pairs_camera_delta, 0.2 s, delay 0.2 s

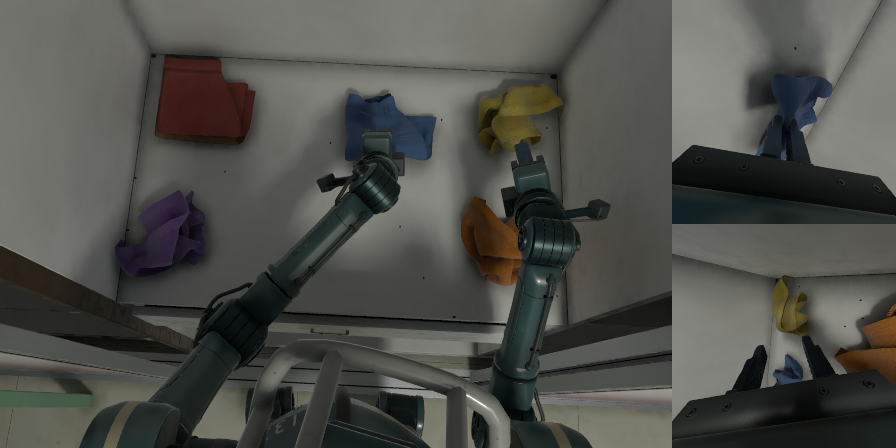R 303 -94 1042, 10 -57 82, 30 80 52, 50. L 78 -138 1165, 9 -41 91, -4 -91 -41, 8. Base. Camera 1916, 1 -27 -96

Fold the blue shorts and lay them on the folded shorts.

R: position x=+0 y=+0 z=+0 | L: position x=+0 y=-13 z=-26 rotation rx=+6.9 ry=-0.1 rz=-0.4 grip=-3 | base forward=+0 left=+0 turn_left=+0.0
